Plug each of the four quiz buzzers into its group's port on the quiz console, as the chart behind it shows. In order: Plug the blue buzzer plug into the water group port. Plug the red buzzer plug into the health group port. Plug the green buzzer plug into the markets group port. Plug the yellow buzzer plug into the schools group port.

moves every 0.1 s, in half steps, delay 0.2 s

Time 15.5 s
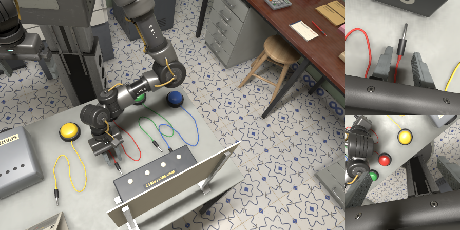C559 R417640361500600500400500500110e363549340 L465734334525589461415500447032e512672399

L505514495
hold
L500500500
L500500500500500500468
hold
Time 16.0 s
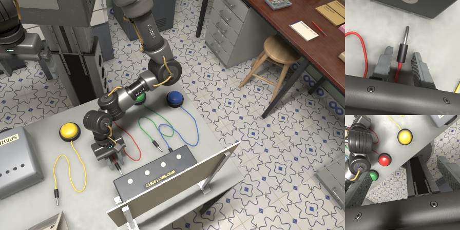C559 R417640361500600500400500500110e363549340 L466738332525589461415500447032e508675404

L500500500
hold
L500496500
L507482503
L518464507
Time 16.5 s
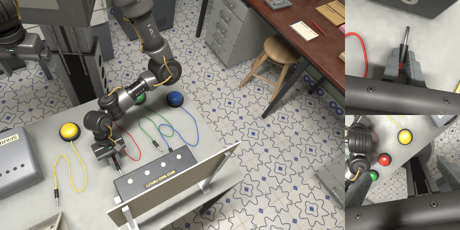C559 R417640361500600500400500500110e363549340 L466738332524589461415500447012e508675404

L542456517
L567460531500502500500
L586478539500504500500
L597490543498506500500
L597500543
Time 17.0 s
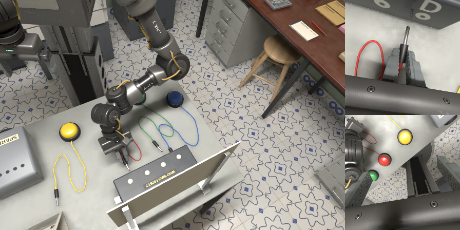C559 R417640361500600500400500500110e363549340 L475730336524589461415500448012e515672408

L593502540498504498500
L577502533
L557502524500502498500
L533500512
hold
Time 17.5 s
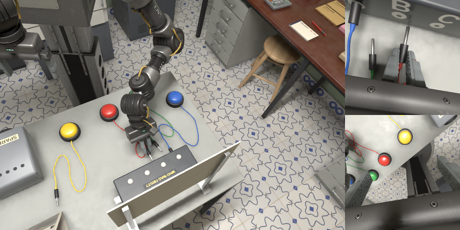C559 R417640362500600500400500500110e363549340 L495730345522588459413499451012e512673439

hold
hold
hold
L503500495
L506502489
L509502482500500498500
